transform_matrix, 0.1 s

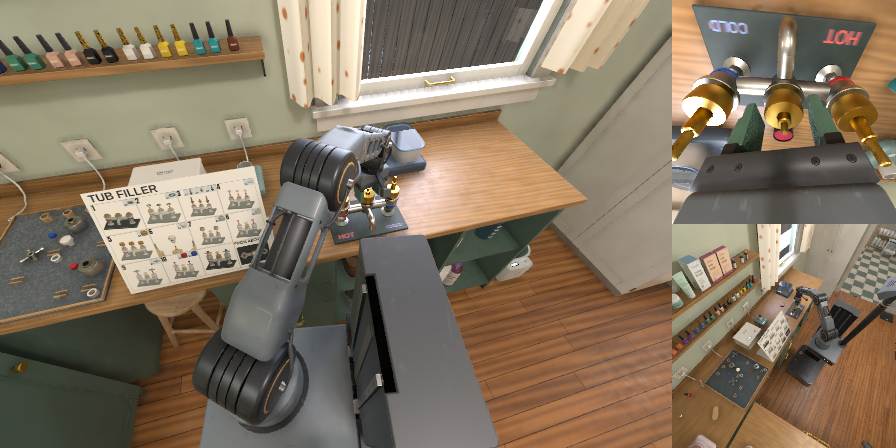R -219 -501 131, 0 0 -100, 91 42 0, 55. Base. Head -95 52. Camera -67 91 739, -5 -61 -79, -100 9 0
matrix: -0.417 0.909 0.001 -0.219 0.909 0.417 0.002 -0.501 0.001 0.001 -1.000 0.131; gripper: 0.055
base: 0.000 0.000 0.000
head: -1.657 0.906

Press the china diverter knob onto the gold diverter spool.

matrix: -0.421 0.907 0.001 -0.218 0.907 0.421 0.002 -0.501 0.001 0.001 -1.000 0.147
head: -1.654 0.907
